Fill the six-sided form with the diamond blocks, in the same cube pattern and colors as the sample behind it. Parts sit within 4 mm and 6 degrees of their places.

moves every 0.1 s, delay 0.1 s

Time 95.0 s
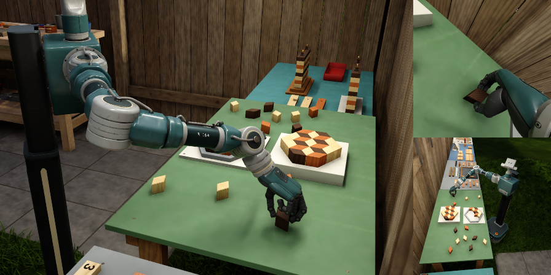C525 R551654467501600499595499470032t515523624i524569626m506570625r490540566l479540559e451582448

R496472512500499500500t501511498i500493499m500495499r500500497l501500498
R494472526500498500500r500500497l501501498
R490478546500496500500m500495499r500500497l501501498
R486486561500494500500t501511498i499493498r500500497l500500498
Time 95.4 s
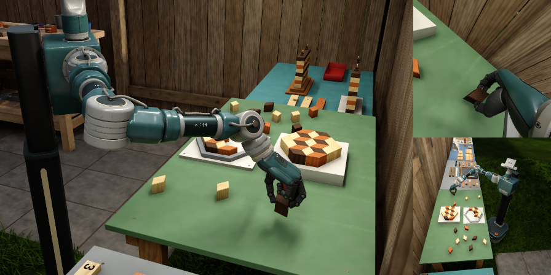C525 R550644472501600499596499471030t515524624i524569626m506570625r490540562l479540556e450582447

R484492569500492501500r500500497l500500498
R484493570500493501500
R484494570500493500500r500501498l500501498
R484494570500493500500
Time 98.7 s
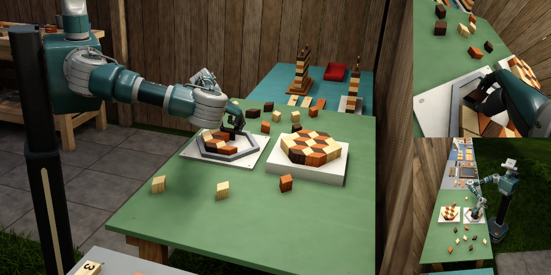C525 R524652598500600502599500515030t515524625i524568625m506569625r490542556l478542551e500598510

hold
R499500501t502509498i499495499m500497499
Rt501503500i500498500m500499500
R499500501499500501500t500499500i500501500m500501500
R500499500499500504500t499499500i500501500
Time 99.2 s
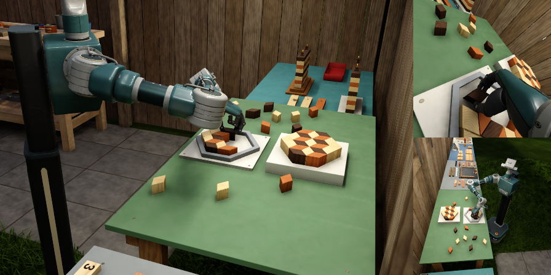C525 R524652598500600502599500515031t516523625i524569626m507570625r490542556l478542551e500598510

R501497501498500509500t500498500i500502500m500502500
R502496501497500513500t500498500i500502500m500503500
R500495502496499515500t500495500i500506500m500506500r500499501l500499501e503491507
R498495501497499514500m500504500r500497503l500500503
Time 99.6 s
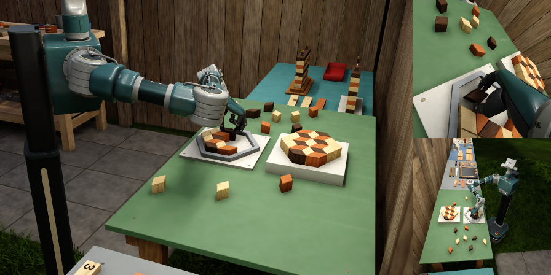C525 R524651598486599498598514515037t515521625i524571626m507573625r490542556l478542551e501597511

R491496500498500508500r500499506l500499504
R485498498499500503500m500501500r500499505l501497504
R483500497l501498505
R487500497r500500502
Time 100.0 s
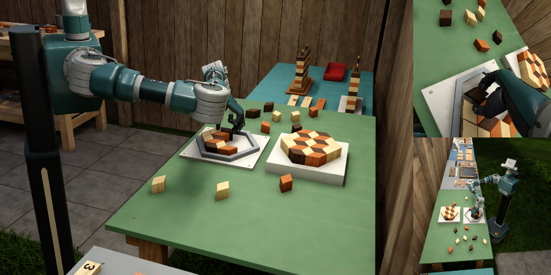C525 R520650598476597496596524515044t515517625i524576626m507576625r490540562l478539556e501595513

R492500498r500500502l500500502
Rt500501500r500500502l500500502
R501499501r500500502
R504497502r500500502
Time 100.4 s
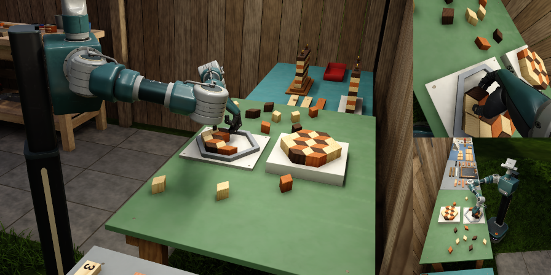C525 R518650597476597496596524515045t515517625i524577626m507577625r490540564l478539559e501595512

R505488502
R503480501
R501483501
hold
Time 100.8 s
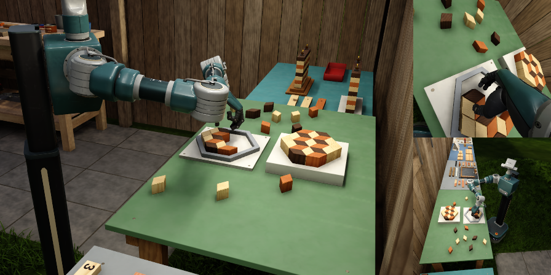C525 R520645597476597496596524515044t515518625i524576626m507577625r490540566l478539560e502593512

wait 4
R499500500
hold
R499500500
hold
hold
R503498492500501499500t500497500i500502500m500502500
R508497481501501497500
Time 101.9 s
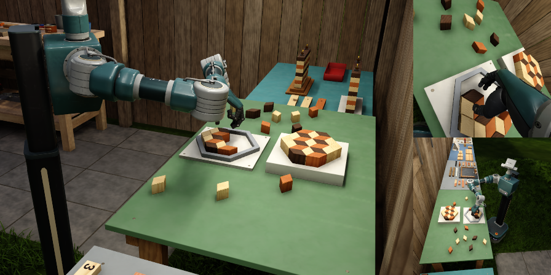C525 R520645597476597496596524515044t515518625i524576626m507577625r490540566l478539560e502593512

R515495468501502495500e493495467
R520493458501503493500e490492460
R527491447501503492500e484492450
R530493439501503491500e478495445
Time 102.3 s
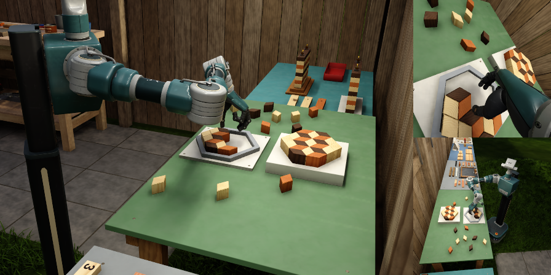C525 R526643586482598498598518513049t515515625i524578626m507579625r490540566l478539560e499591501

R533494434501504492500e474496447
R532497434501504493500e472496452
R533502435500504494500e471495456
R533506435500504494500
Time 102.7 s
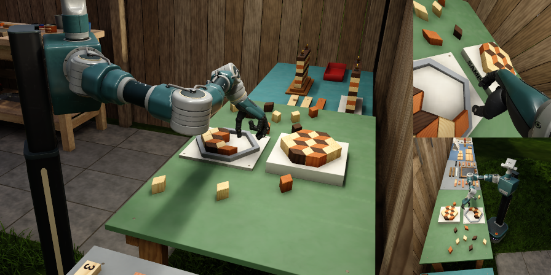C525 R540641559493600500599507508049t515515625i524578626m507579625r490540566l478539560e489589479

R534508435500504495500
R533509436500504496500
R528511444500504498500
R523512454500503499500
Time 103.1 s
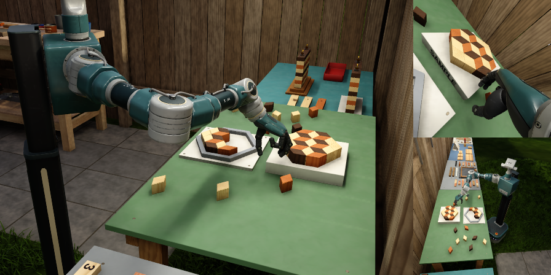C525 R554644532499600500600501503049t515515625i524578626m507579625r490540566l478539560e478588466

R517510467500502499500
R511507478
R505504489500501499500
hold
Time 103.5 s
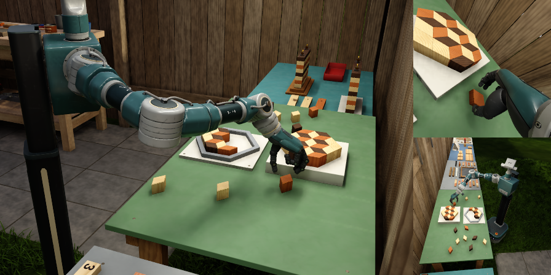C525 R562648517500600500600500500049t515515625i524578626m507579625r490540566l478539560e474589462

hold
hold
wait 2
R498498501
hold
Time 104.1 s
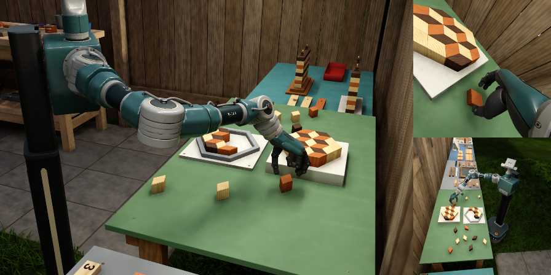C525 R562649516501600500600499499049t515515625i524578626m507579625r490540566l478539560e474589462

hold
hold
R499506501
R499513502500499500500
R498516502
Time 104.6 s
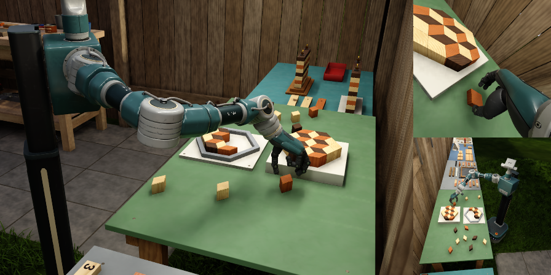C525 R562649516501600500600499499049t515515625i524578626m507579625r490540566l478539560e474589462

R498513501
R498507500
hold
hold
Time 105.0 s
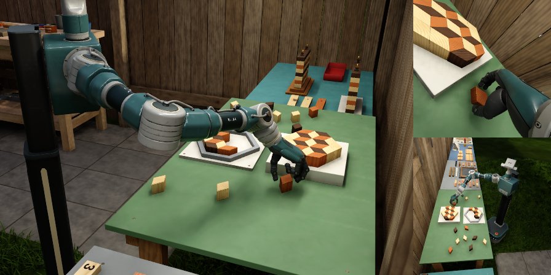C525 R562655516500600500600500500049t515515625i524578626m507579625r490540566l478539560e475590463

hold
hold
R499499500
hold
R499499500
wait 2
R499500500t500507500i499494500m500494500
R499501500t500511500m500489500
Rt500506499i500494499m500493500
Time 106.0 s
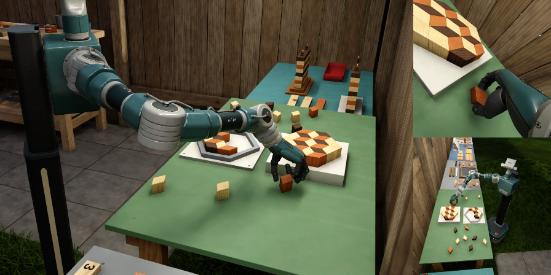C525 R562655516501600500600499500042t515518625i524575626m507575625r490540566l478539560e474590463

Rt500505500i500494500m500495500
R499499501t500503499i500498499m500499499
R499498501t500508499i500497500m499498499r500501498l500500498
R499496501t501512497i499496499m499496498r500500497l501500497e502495501
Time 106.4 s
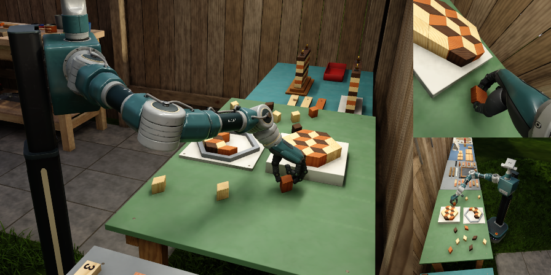C525 R562655516500600500600500500032t515523625i524570625m507570625r490540566l478539560e474591463

R499491501i499495499r500500497e501494500
R498483501i499493499m500494499r500500497l501501497
R497476502500499500500r500500497
R494470510499493500500t500510498r500500497l500500498
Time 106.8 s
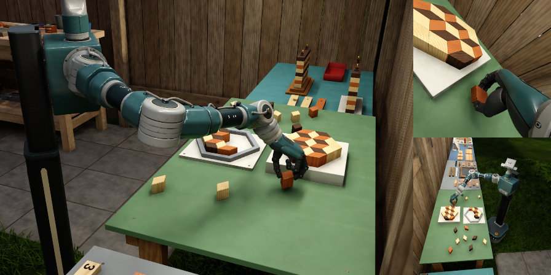C525 R562651516501600500600499500030t515525624i523570625m506570625r490540562l479540556e474589463

R489469523499485500500r500500497l500500498
R481474540500473500500
R475482553500463500500r500501497l500501498
R471488559500457500500
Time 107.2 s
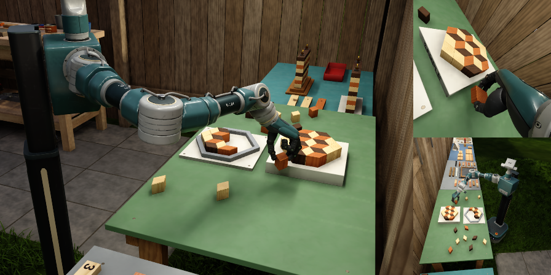C525 R557640527501600500596500527030t515524624i523569626m506569625r490540559l479540554e474586462

R471490561500456500500
R471491561501456500500m500495498r499501499l500501498e518500518
R471492562501456501500e522499523
R470495561500456501500e526505531
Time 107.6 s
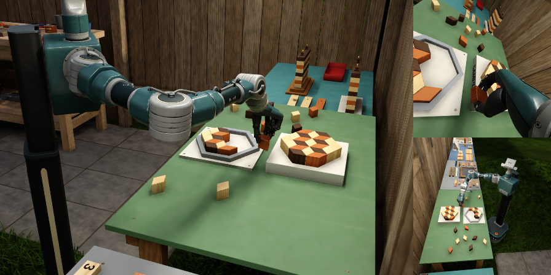C525 R546636552501600500563500577030t515524624i523569626m506569625r490541557l478541551e479587467

R470498561500455500500t501511498r500502499e527509536
R471501561501455500500e528511543
R471504561500456500500e528511550
R471506561500456500500e527512558
